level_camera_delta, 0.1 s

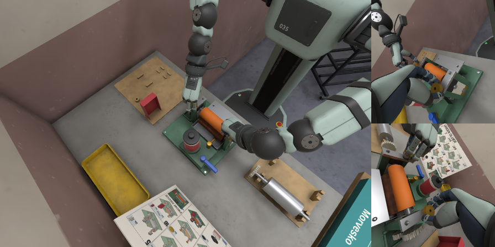R 4 565 342, -1 100 0, -31 0 -95, 20, tips 13 23 105, 20 55 105, 5 56 105, -8 34 48. L 124 566 222, 0 100 0, 50 0 -87, 20, tips 12 -21 105, 19 -53 105, 5 -55 106, -8 -34 50. Base. Camera 715, -4 90 43, 100 5 0

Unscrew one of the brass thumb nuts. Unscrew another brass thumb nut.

R499501499500444500485t501519494i499491497m500493497r499501499 L500500499500445500485t502483495i499506498m499510496r500499498 B500500500
